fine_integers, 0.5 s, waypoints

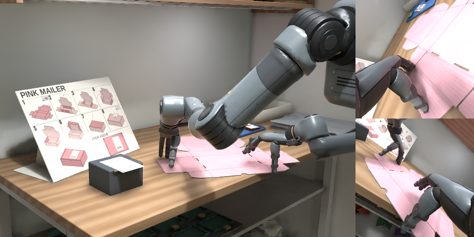R 443 57 831, 34 15 -93, 89 27 37, 96, tips 17 -15 121, 29 106 123, 6 107 125, -18 107 121. L 608 308 819, -3 10 -100, -91 42 6, 96, tips 17 13 122, 29 -107 123, 6 -109 124, -18 -107 121. Base. Camera -636 923 1292, 87 -44 -23, -45 -89 1
44272,5701,83138,17294,23432,4851,9600,1654,-1492,12112,2906,10599,12348,560,10704,12460,-1798,10686,12106,60821,30813,81866,-16720,26212,1471,9600,1694,1269,12195,2914,-10674,12320,560,-10886,12412,-1799,-10701,12100,0,0,0

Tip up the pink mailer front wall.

45288,562,83111,17401,23339,4845,9600,1766,-1119,12237,2905,10594,12350,560,10697,12462,-1797,10676,12109,56007,29055,81669,-19229,24686,1551,9600,1693,1271,12194,2906,-10602,12347,560,-10473,12509,-1799,-10701,12100,-60,0,2
